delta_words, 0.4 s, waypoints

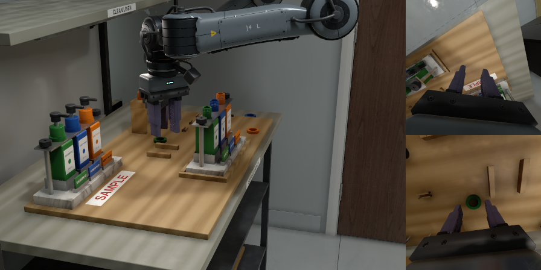R -131 521 1504, 0 100 0, -28 0 -96, 52. L -83 379 1091, 0 100 0, -82 0 -57, 37. Base. Camera 580, 0 34 94, 100 0 0

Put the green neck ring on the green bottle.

R left 1 down 30 tipaway 0 L right 0
